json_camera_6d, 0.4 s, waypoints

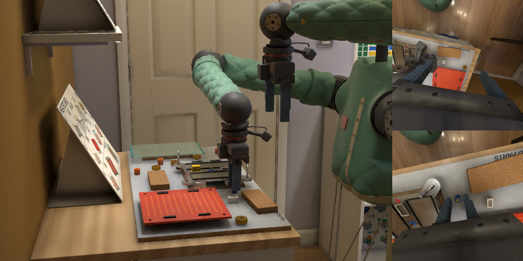R 104 144 1392, 2 97 24, 20 23 -95, 29. L 190 -45 1220, 1 97 23, 14 23 -96, 110. Base. Camera 501, -1 -97 -23
{"right": {"position": [0.104, 0.144, 1.392], "rotation": [0.979, -0.063, 0.194, 0.204, 0.230, -0.952], "gripper": 0.029}, "left": {"position": [0.190, -0.045, 1.220], "rotation": [0.990, -0.047, 0.136, 0.143, 0.229, -0.963], "gripper": 0.110}, "base": [0.000, 0.000, 0.000]}

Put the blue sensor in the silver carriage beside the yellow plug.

{"right": {"position": [0.104, 0.153, 1.395], "rotation": [0.979, -0.062, 0.193, 0.202, 0.228, -0.952], "gripper": 0.029}, "left": {"position": [0.191, -0.045, 1.220], "rotation": [0.990, -0.045, 0.136, 0.143, 0.229, -0.963], "gripper": 0.110}, "base": [0.000, 0.000, 0.000]}
